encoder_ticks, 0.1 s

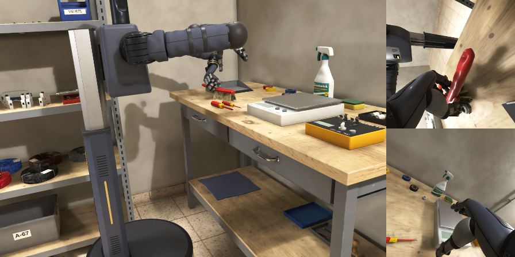R joints 94 22 -85 120 -139 115 -77, 519 -65 1125, 32 -11 -94, 88 -32 34, 96, tips 15 -12 123, 21 106 124, 4 106 125, -13 107 122, -28 104 102. L joints 92 37 -118 47 -30 93 -2, 592 268 962, 27 -58 -77, 96 22 17, 30, tips 15 -24 124, 23 -69 126, 5 -69 126, -12 -59 121, -28 -64 109. Torso joints 726. Camera -169 -1309 1254, 34 89 -29, 93 -37 -6
3117,2302,1080,3411,469,3359,1171,96,15,-12,123,21,106,124,4,106,125,-13,107,122,-28,104,102,3098,2467,702,2586,1707,3109,2025,30,15,-24,124,23,-69,126,5,-69,126,-12,-59,121,-28,-64,109,726

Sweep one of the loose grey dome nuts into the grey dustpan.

3117,2300,1081,3414,470,3363,1173,96,15,-12,123,21,106,124,4,106,125,-13,107,122,-28,104,102,3093,2467,715,2570,1731,3059,2094,15,21,-65,107,20,-42,116,5,-54,120,-12,-60,121,-28,-64,109,726
